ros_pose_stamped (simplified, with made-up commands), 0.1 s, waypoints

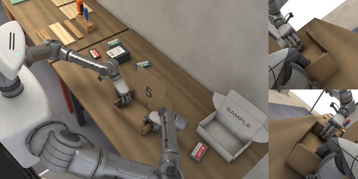R 571 -141 28, -2 14 -99, -13 98 14, 21, tips 17 37 132, 25 75 135, 7 75 135, -11 75 131. L 546 95 30, 0 -8 -100, -3 100 -8, 5, tips 18 -44 132, 24 -65 136, 6 -64 134, -11 -63 131. Base. Camera 61 -603 1176, 41 49 -77, 79 -61 3
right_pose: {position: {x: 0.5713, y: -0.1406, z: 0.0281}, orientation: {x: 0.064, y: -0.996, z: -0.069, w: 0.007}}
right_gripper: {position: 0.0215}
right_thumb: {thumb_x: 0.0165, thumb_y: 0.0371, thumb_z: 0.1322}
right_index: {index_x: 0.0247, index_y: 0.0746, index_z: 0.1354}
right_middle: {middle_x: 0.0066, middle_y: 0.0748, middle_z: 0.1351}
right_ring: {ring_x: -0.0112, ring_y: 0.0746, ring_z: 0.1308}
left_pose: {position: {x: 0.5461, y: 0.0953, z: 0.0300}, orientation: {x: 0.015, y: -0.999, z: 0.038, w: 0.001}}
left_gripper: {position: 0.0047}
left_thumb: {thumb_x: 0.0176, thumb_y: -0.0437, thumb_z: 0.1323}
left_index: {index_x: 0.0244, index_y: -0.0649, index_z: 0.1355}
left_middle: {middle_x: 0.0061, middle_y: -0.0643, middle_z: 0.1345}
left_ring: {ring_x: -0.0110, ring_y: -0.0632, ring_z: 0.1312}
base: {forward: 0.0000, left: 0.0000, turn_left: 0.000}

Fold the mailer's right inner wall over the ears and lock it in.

right_pose: {position: {x: 0.5722, y: -0.1423, z: 0.0278}, orientation: {x: 0.062, y: -0.990, z: -0.128, w: 0.011}}
right_gripper: {position: 0.0051}
right_thumb: {thumb_x: 0.0170, thumb_y: 0.0498, thumb_z: 0.1284}
right_index: {index_x: 0.0237, index_y: 0.0621, index_z: 0.1326}
right_middle: {middle_x: 0.0067, middle_y: 0.0683, middle_z: 0.1333}
right_ring: {ring_x: -0.0112, ring_y: 0.0726, ring_z: 0.1309}
left_pose: {position: {x: 0.5464, y: 0.0970, z: 0.0292}, orientation: {x: 0.015, y: -0.999, z: 0.045, w: 0.003}}
left_gripper: {position: 0.0004}
left_thumb: {thumb_x: 0.0174, thumb_y: -0.0547, thumb_z: 0.1287}
left_index: {index_x: 0.0237, index_y: -0.0564, index_z: 0.1325}
left_middle: {middle_x: 0.0058, middle_y: -0.0611, middle_z: 0.1327}
left_ring: {ring_x: -0.0116, ring_y: -0.0613, ring_z: 0.1302}
base: {forward: 0.0000, left: -0.0001, turn_left: -0.001}
